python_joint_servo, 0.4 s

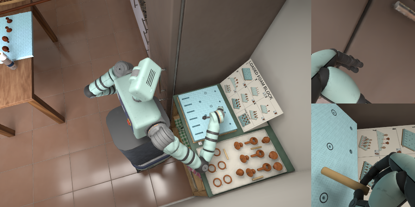R joints 31 46 -21 119 69 -92 28, 485 -207 966, 21 -18 -96, 75 67 4, 2, tips 15 28 90, 15 48 92, 5 37 55. L joints -57 17 0 109 6 0 -6, 83 384 692, 17 29 -94, -98 8 -16, 81, tips 13 10 103, 18 -89 104, 3 -90 105. Torso joints 287. Base. Camera -73 -481 2216, 15 39 -91, 90 -43 -3
right.servo_j([0.542, 0.805, -0.373, 2.085, 1.209, -1.613, 0.489])
right.gripper.move(0.002)
right.move_thumb(0.015, 0.028, 0.090)
right.move_index(0.015, 0.048, 0.092)
right.move_middle(0.005, 0.037, 0.055)
left.servo_j([-0.997, 0.302, 0.001, 1.898, 0.104, -0.005, -0.102])
left.gripper.move(0.081)
left.move_thumb(0.013, 0.010, 0.103)
left.move_index(0.018, -0.089, 0.104)
left.move_middle(0.003, -0.090, 0.105)
torso.move(0.287)
base.move(0.000, 0.000, 0.000)

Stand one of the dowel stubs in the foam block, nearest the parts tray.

right.servo_j([0.530, 0.818, -0.379, 2.077, 1.122, -1.542, 0.351])
right.gripper.move(0.000)
right.move_thumb(0.015, 0.029, 0.089)
right.move_index(0.015, 0.046, 0.091)
right.move_middle(0.005, 0.037, 0.057)
